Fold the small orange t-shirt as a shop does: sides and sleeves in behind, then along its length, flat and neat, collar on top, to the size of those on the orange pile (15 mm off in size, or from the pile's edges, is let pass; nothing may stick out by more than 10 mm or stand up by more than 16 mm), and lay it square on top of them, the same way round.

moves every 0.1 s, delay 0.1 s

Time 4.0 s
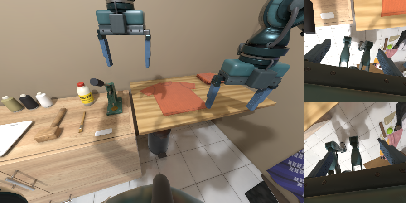C537 R558549308501600500600499494110e618507266 L483527332500600500600500493110e424485287 E504537

hold
E490505
E465516
E432531
E403544
E387551
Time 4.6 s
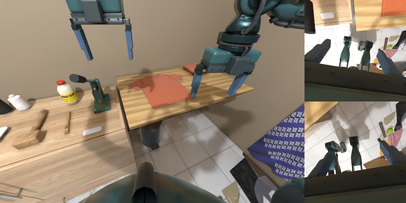C542 R543547317501600500599499511110e610506286 L465526328500600500599500510110e415484273 E494542

E390549
E413539
E447524
hold
hold
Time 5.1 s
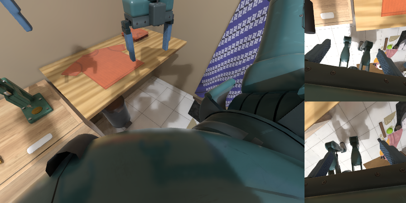C554 R498543330501600500583499556110e572502333 L424522303500600500584500555110e405480231 E467554

hold
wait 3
R500499500 L500499500
R500495500e500495500 L500495500e500495500
R500488500e500488500 L500488500e500488500
R500481500e500481500 L500480500e500481500
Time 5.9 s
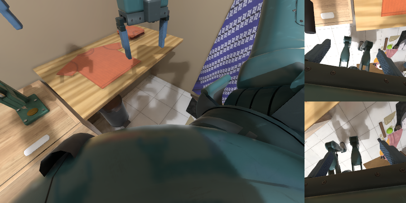C554 R497543330501600500582499557110e570501334 L422521302500600500583500556110e405479230 E466554

R500475500e499478500 L500475500e501478500
R500474500e499477499 L500474500e501478501
R500478500e500479500 L500478500e500479500
R500480500e500479500 L500480500e500479500
R500480500e500479500 L500480500e500479500
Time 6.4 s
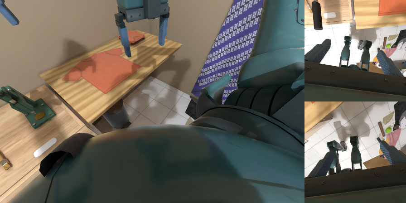C554 R497541330501600500582499557110e570501334 L422520302500600500583500556110e405479230 E466554

R500479500e500479500 L500480500e500479500
R500479500e500479500 L500480500e500479500
R500483500e500480500 L500483500e499480500
R500490500e501485501 L500489500e498485499
hold
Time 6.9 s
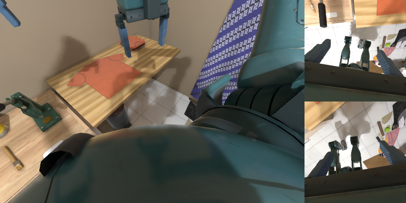C554 R497542330501600500582499557110e570501334 L422520302500600500583500556110e405479230 E466554

L500500500
hold
hold
hold
B501499500
B504496501
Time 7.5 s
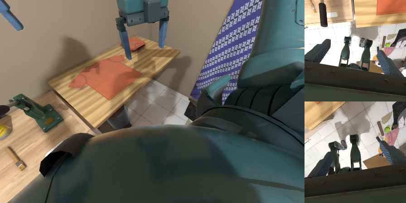C554 R497543330501600500582499557110e570501334 L422522302500600500583500556110e404480230 E466554

B508492502
B512487504
B516482505
B520478506
B524474507
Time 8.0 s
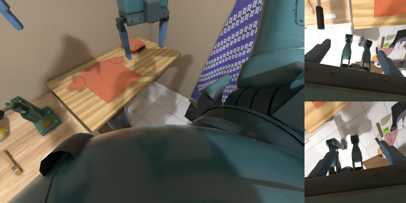C554 R497543330501600500582499557110e570501334 L422521302500600500583500556110e405480230 E466554

B527471508
B530469509
B532467510
B533465510
B534464510
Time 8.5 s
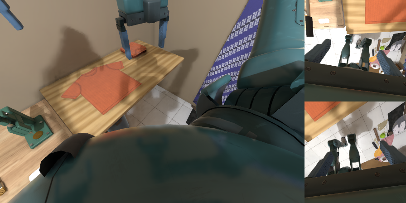C554 R497543330501600500582499557110e570501334 L422521302500600500583500556110e404480230 E466554

B535463511
B534463511
B534464510
B533465510
B531467509
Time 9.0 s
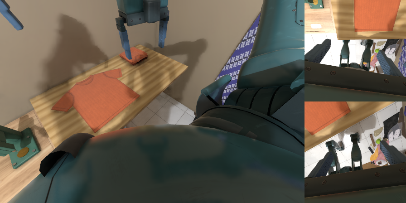C554 R497543330501600500582499557110e570501334 L422522302500600500583500556110e404480230 E466554

B528470509
B525473508
B522476507
B519479505
B515484504
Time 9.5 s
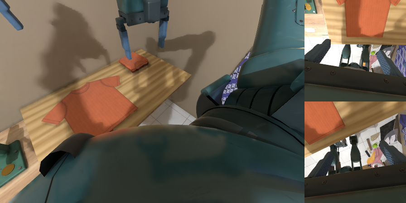C554 R497543330501600500582499557110e570501334 L422522302500600500583500556110e404480230 E466554

B511488503
B507493502
hold
hold
hold
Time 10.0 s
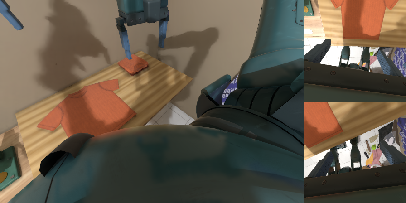C554 R497543330501600500582500557110e570501334 L422522302500600500583500556110e404480230 E466554

hold
hold
E503500
E521497
E551491
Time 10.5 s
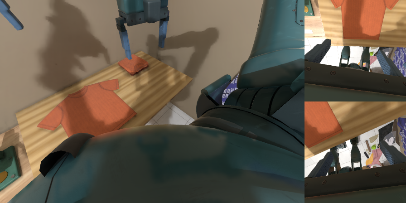C554 R497543330501600500582499557110e570501334 L423522302500600500583500556110e404480230 E466554

E584486
E604483
E606483
E586486
E553491
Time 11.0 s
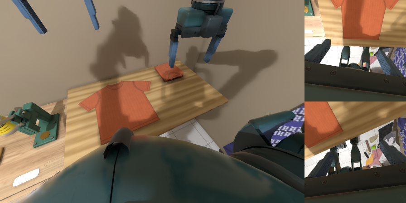C551 R536544322501600500598499519110e605503297 L457523327500600500598500519110e412481268 E489551

hold
hold
hold
hold
hold
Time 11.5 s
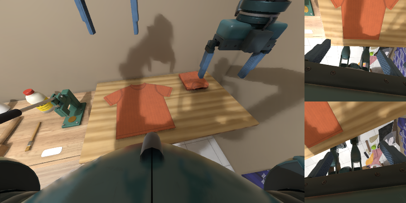C549 R552545314501600500600499501110e615503276 L475523333500600500600500500110e420481283 E500549

hold
R497502500 L498503502
R492504500500499500495 L494506504500499500494
R485507499 L489512508
R479510499500499500494 L485517512500498500492
R473514499500498500500 L481522515500498500500
R468516499500498500493e480494518 L478525518500497500492
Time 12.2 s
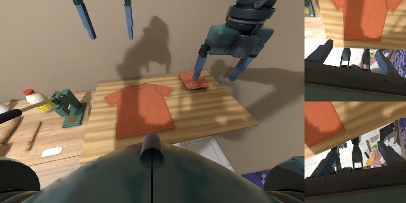C549 R546548314501600500600499502100e612502280 L471528336500600500600500502097e417484285 E500549

R463519498500498501500e475493520 L474529520500497500500
R459521498500497501492e471494522 L472531521500497500491
R456523498500497501500 L471534522500497500500
R454524498500497500492 L471536522500496500490e489516507
R453525497500497500500 L471538522501496500500e490516506
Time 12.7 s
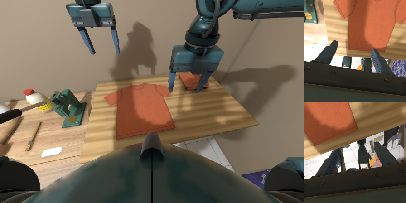C549 R526558313501600500600500507085e597499292 L457544347500600499600500507079e410492289 E500549

R452526497500497501492 L471538521501496500491e490519508
R452527497500497501500 L472538520500497501500e488526510
R454528497501497501493 L474537519500497501493e489527510
R456527497501497501500 L477536516501497500500e492522508
R458526497500497501494 L480533513501497500496
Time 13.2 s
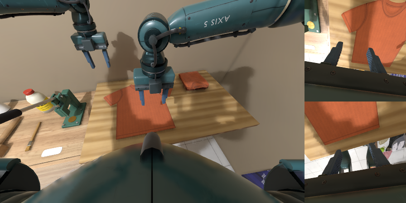C549 R500573311501600500599499512061e572502304 L442565358500600499599500514054e404504293 E500549

R461525497500498501500 L484531509
R465525497501498501495 L487529506500498500496e492521504
R470523497501498501500 L491528503
R475522497500498500496 L494527501500499500496
R480521496 L495527500
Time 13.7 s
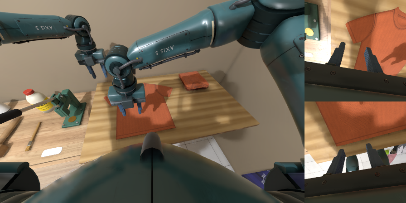C549 R480587309500600500599500517050e551510308 L434582362500600499598500518046e401515296 E500549

R483521495500499501496 L495528500501499500497
R484522493500499501500e481509499 L495529499
R485523492500499500496e479509498 L495529500500499500497
R485523492501499500500e481513499 L496528500
R487523492501499500497e483514499 L497527500500499500500
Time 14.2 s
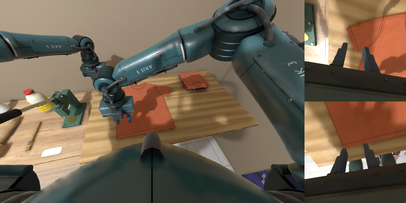C549 R470599306500600500598500519038e539516309 L431597362500600500598500520036e399521297 E500549

R488522491500499501500e485514499 L497525500
R489520491e486512498 L497522500500499500496
R491517493500499500500e488511498 L497518500
R493514494500499500497e492514500 L498515500
R495510495e496513501 L499511500
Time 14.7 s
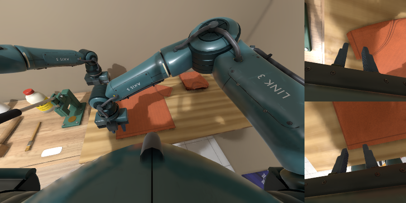C549 R464610302500600500598500520035e531523308 L429610362500600499598500521032e400527299 E500549

R497507497e497507500 L499507500
L499503500
hold
hold
R500502500 L501502501
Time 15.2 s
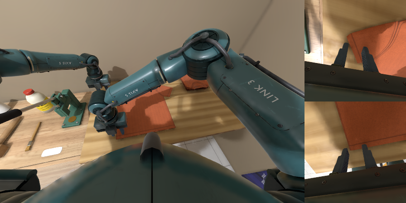C549 R462613301500600500598500521032e530527308 L429614362500600500598500521032e400529299 E500549

R500504501e502508502 L502504501
R501507501e504512503 L502508502
R502509501e505512503 L502510502
R502509501 L503511501
R501508501 L502510501
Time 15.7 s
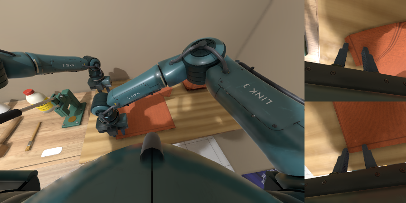C549 R463617301500600500598500521032e531531309 L430617363500600500598500521032e401531300 E500549

R501508501 L501509501
R500507500 L500508501
R500506500 L500507500e499508500
R500506500e502510501 L500506500e498510500
R500504500e504512502 L499505500500500501497
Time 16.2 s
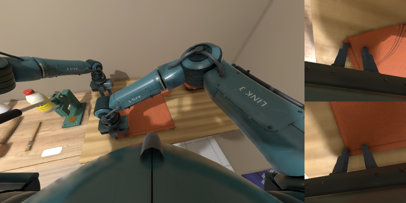C549 R463621301500600500598500521032e530534309 L430622363500600500598500521032e402534301 E500549

R500504500e503511502 L499505500500500501496
L500505500500500500500
L499505499500500500503
hold
hold
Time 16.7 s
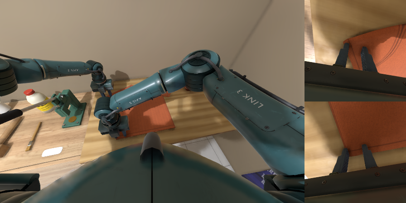C549 R463621302500600500598500521032e531538310 L430622364500600500598500521031e402536302 E500549

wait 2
R500503500500500500496 L499504499499500500497
R500502500500500500492 L499503499499500500493
hold
L500503500500500500497
hold
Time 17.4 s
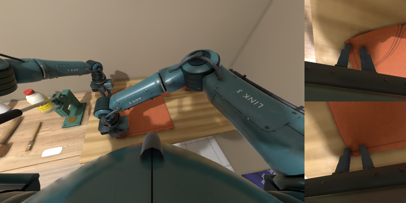C549 R463621301501600500598499521025e531537309 L430622364500600500598500521025e402536301 E500549

hold
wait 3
L500503499500500500503
hold
hold
L499503499499500500497
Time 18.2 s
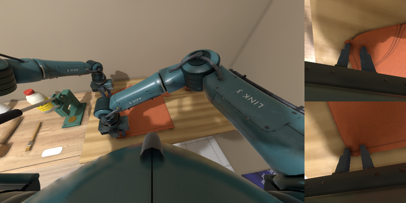C549 R463621301500600500598500521024e531537310 L430622364500600501598500521025e401536301 E500549

hold
hold
L500503500
hold
hold
L500503499500500500503
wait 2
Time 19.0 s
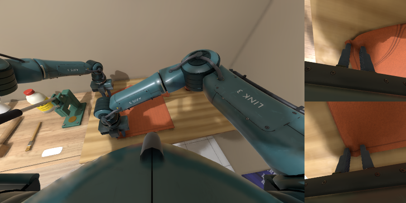C549 R463621301500600500598500521024e531537310 L430622364500600500598500521024e402536301 E500549

L499503500500500500497
hold
hold
L500503499
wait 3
L500503499499500500503
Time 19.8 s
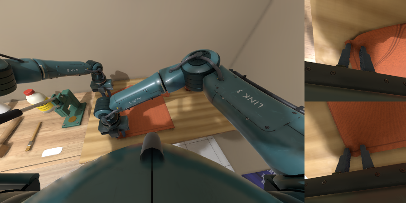C549 R463621301500600500598500521024e531537310 L430622364500600501598500521022e401536301 E500549

hold
L500503500500500500497
hold
hold
hold
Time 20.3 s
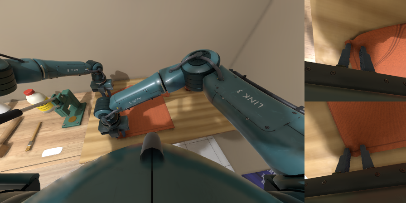C549 R463621301500600500598500521024e531537310 L430622364500600501598500521022e402536301 E500549

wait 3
L500503499499500500503
hold
hold
L499503499500500500497
hold
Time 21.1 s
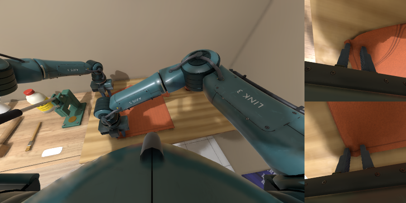C549 R463621301500600500598500521024e531537310 L430622364500600500598500521025e402536301 E500549

hold
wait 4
L500503500499500500503
hold
hold
L500503499500500500497
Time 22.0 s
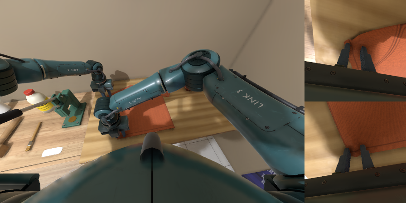C549 R463621301500600500598500521024e531537310 L430622364500600500598500521025e402536302 E500549

R500502500499500501496
L499503499500500500497
R499502500500500500500
hold
hold
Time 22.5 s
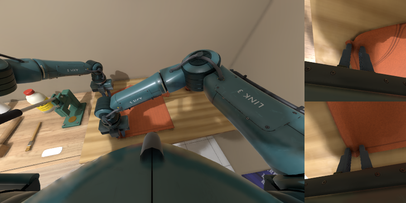C549 R463621301500600500598500521021e531538310 L430622364500600500598500521019e401536301 E500549

hold
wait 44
R500502500500500500496 L499503499499500500497
hold
hold
R500502499500500501497 L500503500
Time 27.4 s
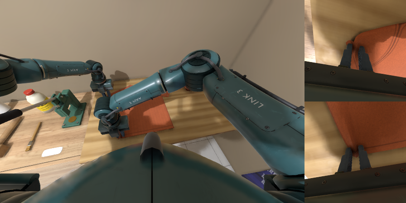C549 R463621302500600500598500521017e531537310 L430622364500600500598500521016e401536301 E500549

hold
hold
hold
R500502500499500500497 L500503499500500500496
R500502500499500500496
hold
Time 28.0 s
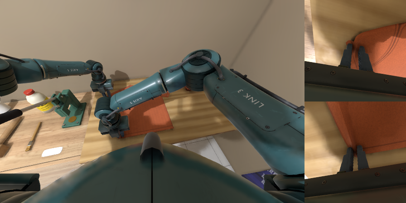C549 R463621301499600500598500521011e532537310 L430622364500600500598500521013e402536301 E500549

hold
R500502500500500500497 L499503500500500500497
L499503500500500500497
R500502500500500500504 L500503499500500500497
hold
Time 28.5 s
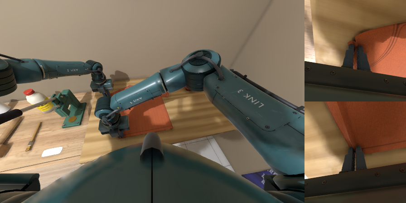C549 R463621302499600500598500521005e532538310 L430622364500600500598500521005e401536301 E500549

R500502500500500500495
hold
hold
hold
hold
hold
